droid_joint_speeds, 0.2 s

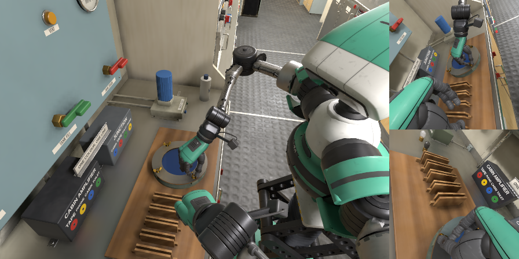R joints 94 44 -100 124 55 -54 49, 420 -5 59, 0 0 -100, 74 68 0, 0, tips 36 42 121, 17 55 125, 6 43 74, -10 40 66, -21 39 59. L joints 83 93 -59 127 118 -71 -28, 364 255 220, 0 0 -100, -46 89 0, 25, tips 15 -27 124, 23 -67 126, 6 -68 125, -10 -40 66, -22 -39 59. Torso joints 259. Base. Camera 366 493 722, 8 -73 -68, -99 -14 4

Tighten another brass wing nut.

[0.00, -0.01, 0.00, 0.00, 0.00, -0.01, 0.01, 0.93, 0.050, -0.086, 0.008, -0.011, 0.065, 0.020, 0.000, 0.000, 0.000, 0.000, 0.000, 0.000, 0.000, 0.000, 0.000, 0.00, 0.01, 0.00, 0.00, 0.01, 0.00, -0.01, 0.74, 0.000, 0.000, 0.000, 0.000, 0.000, 0.000, 0.000, 0.000, 0.000, 0.000, 0.000, 0.000, 0.000, 0.000, 0.000, 0.000, 0.000, 0.000, 0.00]
